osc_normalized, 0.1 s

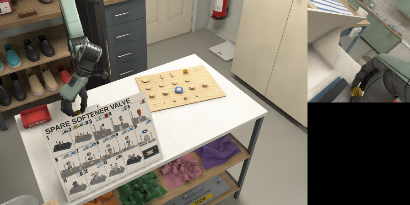R 666 273 155, 1 1 -100, 81 -58 0, 22, tips 19 35 148, 31 76 150, 8 77 150, -13 49 80. Base. Camera 1536 791 1042, -73 -16 -66, -20 98 -1

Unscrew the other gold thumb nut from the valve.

[0.000, 0.000, 0.000, -0.006, -0.003, 0.181, 0.64, 0.000, -0.015, 0.001, 0.000, 0.010, 0.000, -0.002, 0.012, 0.001, 0.000, 0.000, 0.000, 0.000, 0.000, 0.000]
